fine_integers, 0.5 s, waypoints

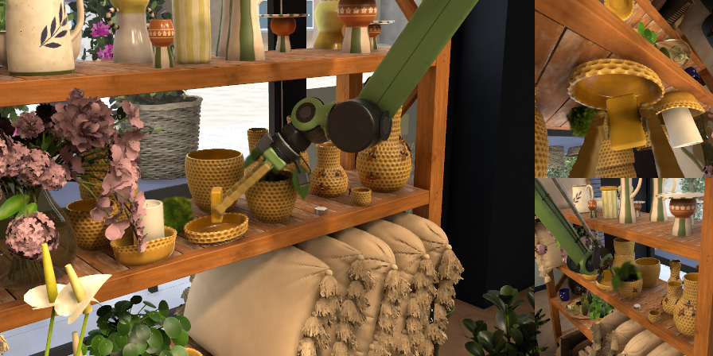R 786 313 71, 50 55 -67, -74 67 0, 41. Camera -232 1081 450, 73 -64 -25, -66 -75 -1
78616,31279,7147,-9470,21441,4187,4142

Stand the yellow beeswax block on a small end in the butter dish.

78642,31380,5739,-9493,21445,4188,3174
